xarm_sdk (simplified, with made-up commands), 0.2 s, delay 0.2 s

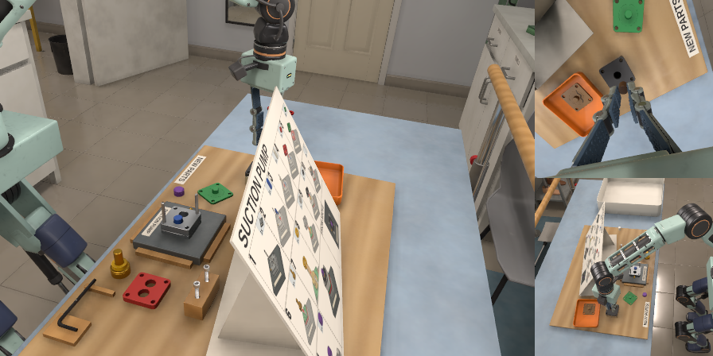R 559 243 119, -1 0 -100, -96 27 1, 15. Base. Camera 778 -587 569, -20 82 -54, 96 27 6
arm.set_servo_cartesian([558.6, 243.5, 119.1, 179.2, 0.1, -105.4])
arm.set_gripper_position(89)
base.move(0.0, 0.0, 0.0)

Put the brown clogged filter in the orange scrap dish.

arm.set_servo_cartesian([643.1, 277.3, 97.9, 179.7, 0.8, -98.4])
arm.set_gripper_position(48)
